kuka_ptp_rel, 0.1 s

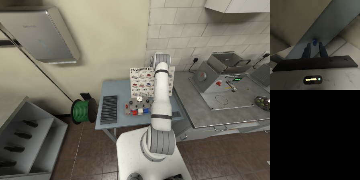R joints 20 63 62 0 55 33, 714 -236 905, -1 1 -100, 80 61 0, 26. Torso joints 594. Base. Camera -2 132 1620, 62 -15 -77, -23 -97 0

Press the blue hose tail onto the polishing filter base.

PTP_REL {A1 -0.03, A2 0.80, A3 -0.42, A4 0.01, A5 -0.36, A6 0.02}
